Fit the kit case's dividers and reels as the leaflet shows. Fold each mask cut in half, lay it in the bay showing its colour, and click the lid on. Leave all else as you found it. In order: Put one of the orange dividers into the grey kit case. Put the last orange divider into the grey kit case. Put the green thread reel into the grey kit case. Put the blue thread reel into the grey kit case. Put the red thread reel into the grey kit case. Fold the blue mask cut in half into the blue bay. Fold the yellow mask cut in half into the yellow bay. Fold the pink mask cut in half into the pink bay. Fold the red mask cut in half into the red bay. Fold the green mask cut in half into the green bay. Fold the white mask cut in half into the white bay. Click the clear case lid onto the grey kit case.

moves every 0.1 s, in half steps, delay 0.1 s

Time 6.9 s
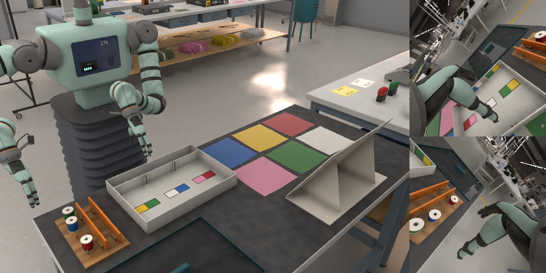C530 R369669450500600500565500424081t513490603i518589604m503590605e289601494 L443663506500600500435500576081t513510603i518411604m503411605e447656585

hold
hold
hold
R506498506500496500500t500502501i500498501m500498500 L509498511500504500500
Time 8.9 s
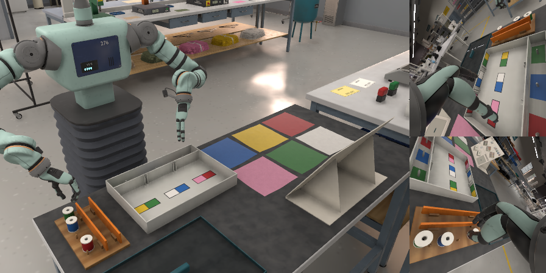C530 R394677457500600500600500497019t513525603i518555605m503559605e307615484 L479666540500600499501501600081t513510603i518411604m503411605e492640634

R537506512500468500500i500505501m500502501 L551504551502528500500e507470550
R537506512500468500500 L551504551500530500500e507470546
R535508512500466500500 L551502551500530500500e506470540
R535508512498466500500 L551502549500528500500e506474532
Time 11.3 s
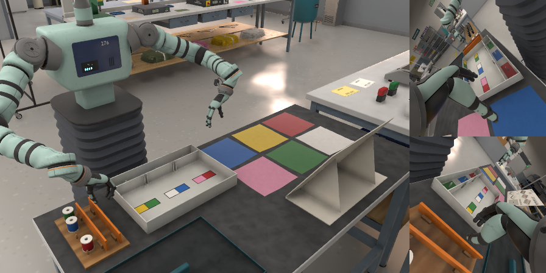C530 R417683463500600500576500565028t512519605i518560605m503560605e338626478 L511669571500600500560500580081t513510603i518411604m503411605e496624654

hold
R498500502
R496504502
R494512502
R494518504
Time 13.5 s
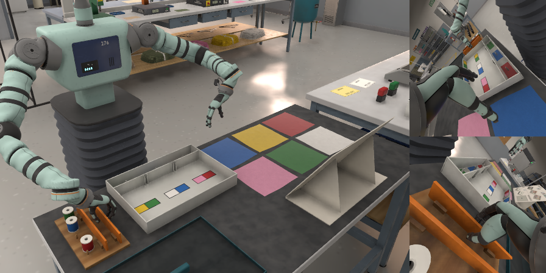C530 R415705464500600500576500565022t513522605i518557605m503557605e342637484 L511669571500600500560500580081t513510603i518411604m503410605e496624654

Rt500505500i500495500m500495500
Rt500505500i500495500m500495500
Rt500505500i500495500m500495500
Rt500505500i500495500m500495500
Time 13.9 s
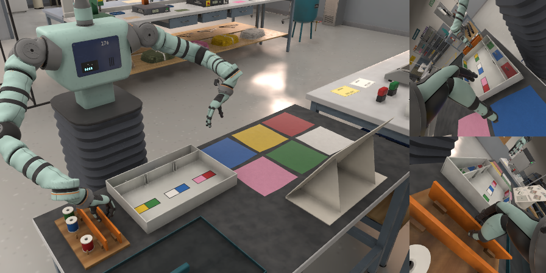C530 R415705464500600500576500565011t513528605i518551605m503551605e342637484 L511669571500600500560500580081t513510603i518411604m503411605e496624654

Rt500505500i500495500m500495500
Rt500505500i500495500m500495500
Rt500501500i500495500m500499500
Rt501511496i499493497m500497498
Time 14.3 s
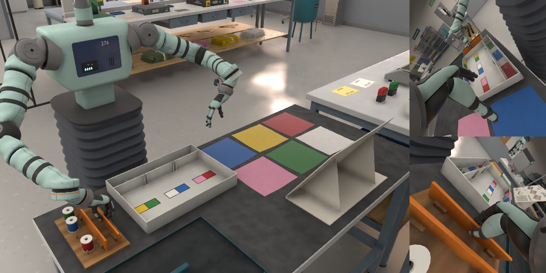C530 R415705464500600500576500565003t513531605i518547606m503547606e342637484 L511669571500600500560500580081t513510603i518411604m503411605e496624654

Rt503523489i499487493m500493495
Rt504531483i498481489m501490494
hold
Rt504528485i498480490m501489495
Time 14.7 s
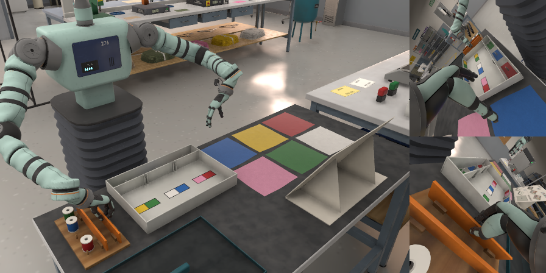C530 R415705464500600500576500565000t513534604i519546605m504547605e342637484 L511669571500600500560500580081t513510603i518411604m503411605e496624654

hold
hold
R498488502
R498476502
R498466500
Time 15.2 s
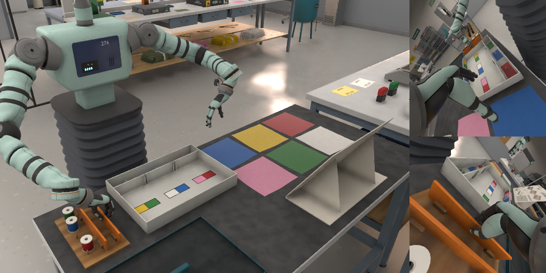C530 R415704464500600500576500565000t513534604i517546605m504547605e341636484 L511669571500600500560500580081t513510603i518411604m503411605e496624654

R498456500
R498444502
R500438504
R509448509
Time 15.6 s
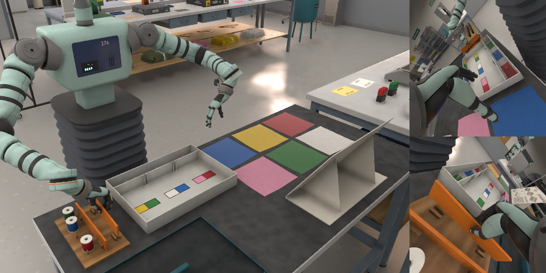C530 R415695464500600500576500564000t513534604i517546605m504547605e338632481 L511669571500600500560500580081t513510603i518411604m503411605e496624654

R519460517
R534476528
R544490537
R549494541
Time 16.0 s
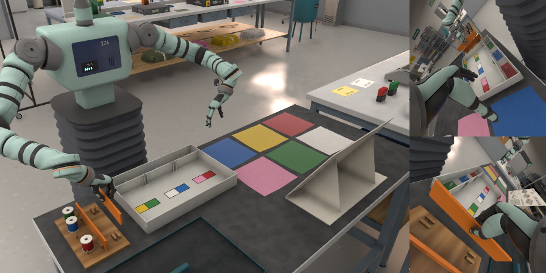C530 R420687468500600500576500565000t513534604i517546605m504547605e338629479 L511669571500600500560500580081t513510603i518411604m503410605e496624654

R549496541
R549496541
R549496541
R549498543
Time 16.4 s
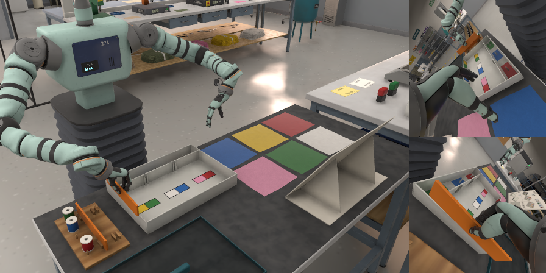C530 R431687477500600500576500565000t513534604i517546605m504547605e346631480 L511669571500600500560500580081t513510603i518411604m503411605e496624654

R549496543
R549496541
R549496541
R549496541
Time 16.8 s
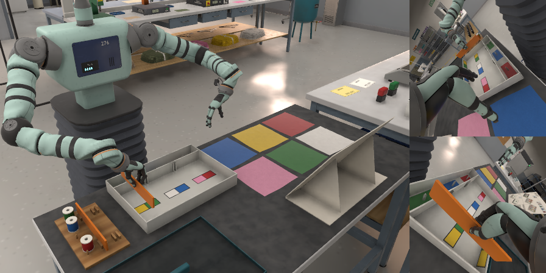C530 R442687487499600500576500565000t513534604i517546605m504547605e355633482 L511669571500600500560500580081t513510603i518411604m503411605e496624654

R549496541
R549498541
R549496541
R547496541
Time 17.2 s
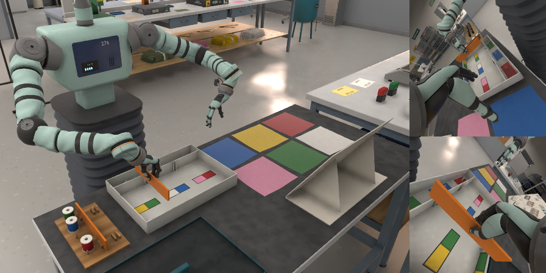C530 R454687496499600500576500565000t513534604i517546605m504547605e366633485 L511669571500600500560500580081t513510603i518411604m503411605e496624654

R549496541
R549496541
R549496541
R547496541
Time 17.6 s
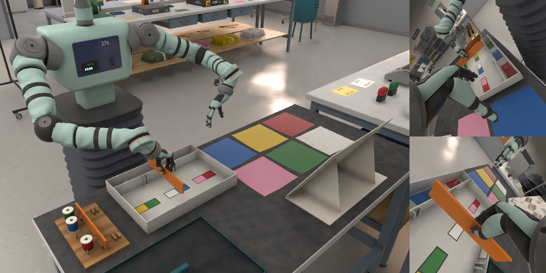C530 R465687505499600500576500565000t513534604i517546605m504546605e377633490 L511669571500600500560500580081t513510603i518411604m503411605e496624654

R547496541
R547496541
R548496539t503527485m500489494
R544500537
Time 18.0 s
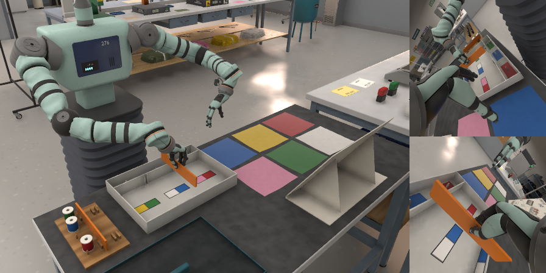C530 R476687514499600500576500565000t513534604i517546605m504546605e388632498 L511669571500600500560500580081t513510603i518411604m503411605e496624654

R538506534
R528514524
R515518515
R502518508e515496519
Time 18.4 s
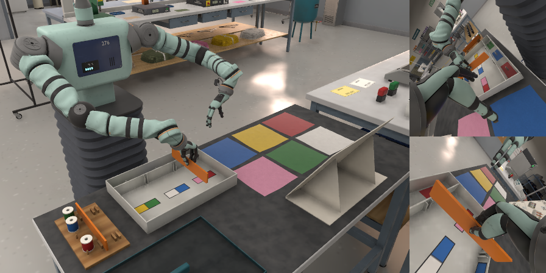C530 R485689522499600500576500565000t513534604i517546605m504546605e398630507 L512669571500600500560500580081t513510603i518411604m503411605e496624654

R498516502e509494509
R498508498e506494508
hold
hold
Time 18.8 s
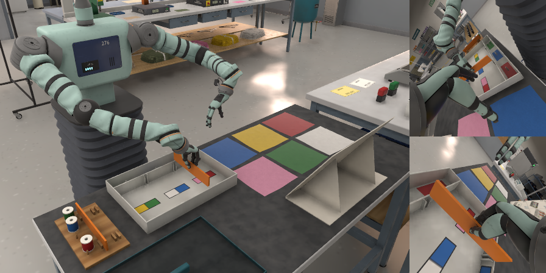C530 R486693522500600500576500565000t513534604i517546605m504546605e400629510 L511669571500600500560500580081t513510603i518411604m503411605e496624654

R496496502
hold
hold
hold
R496498500500500498500
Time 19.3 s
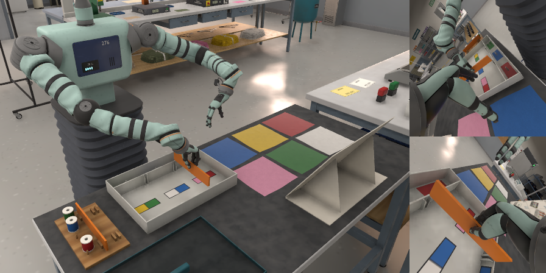C530 R486693523500600500576500565000t513534604i517546605m504546605e400629510 L511669571500600500560500580081t513510603i518411604m503410605e496624654

R494498500502496494500
R494498500504494494500
R494498500504496496500
Rt502527486
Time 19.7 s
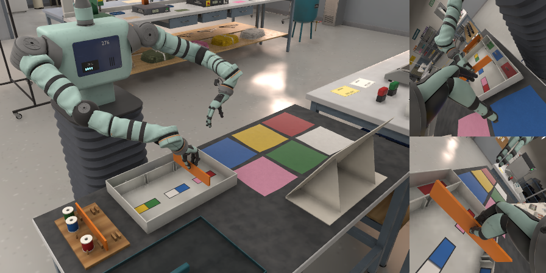C530 R486694522503600502574497567000t513534604i517546605m504546605e399630509 L511669571500600500560500580081t513510603i518411604m503411605e496624654

R496498500
R498500500
R496502500
R496504500e506494502
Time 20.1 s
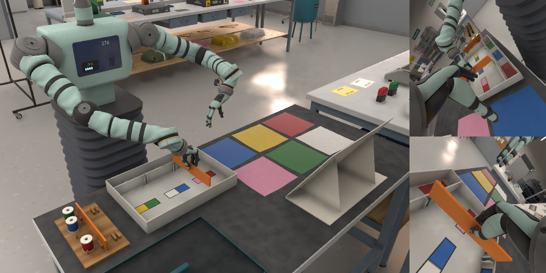C530 R486694522503600502574496567000t513534604i517546605m504546605e399631510 L511669571500600500560500580081t513510603i518411604m503411605e496624654

R496506500e508492504
R496504500e506494506
R498504502e506494508
R496504502e508496508
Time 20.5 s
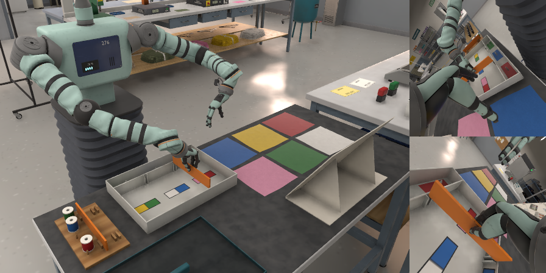C530 R486696522503600502574496567000t513534604i517546605m504546605e400630510 L511669571500600500560500580081t513510603i518411604m503411605e496624654

R496504500e506496508
R496504500e508496508
R496506500e508498508
R496504500e509496509
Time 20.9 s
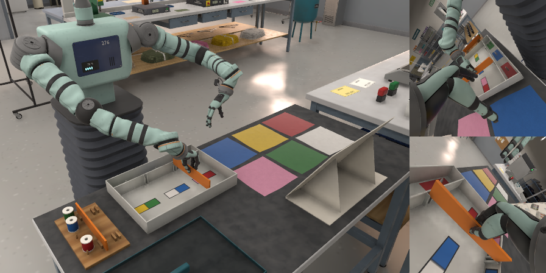C530 R486698522503600502574496567000t513534604i517546605m504546605e401629511 L511669571500600500560500580081t513510603i518411604m503410605e496624654

R496504500e509496509
R496504502e509496511
R496506502e509498511
R496504500e509496511
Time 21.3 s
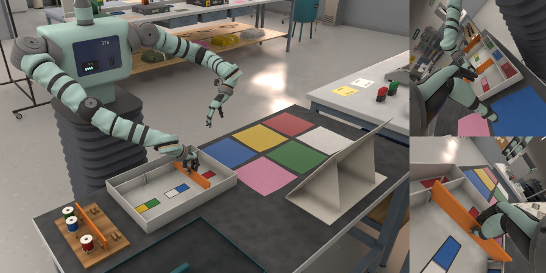C530 R486701523503600502574496567000t513534604i517546605m504546605e403628513 L511669571500600500560500580081t513510603i518411604m503411605e496624653

R496504500
R496504500
R496504500
R496504500
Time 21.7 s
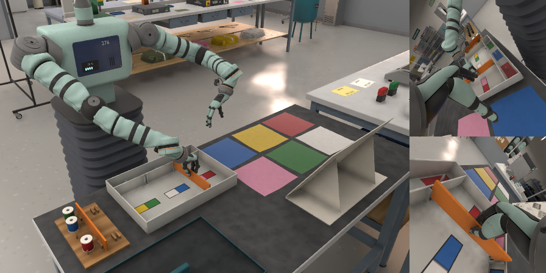C530 R486703522503600502574496567000t513534604i517546605m504546605e404628515 L511669571500600500560500580081t513510603i518411604m503411605e496624654

R496504502
R496504502
R494504502
hold
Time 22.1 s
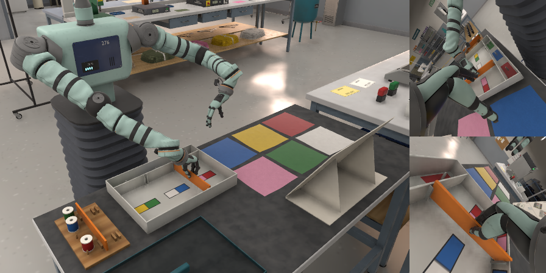C530 R486705522503600502574496567000t513534604i517546605m504546605e407627520 L511669571500600500560500580081t513510603i518411604m503411605e496624654

hold
R494496500
hold
hold
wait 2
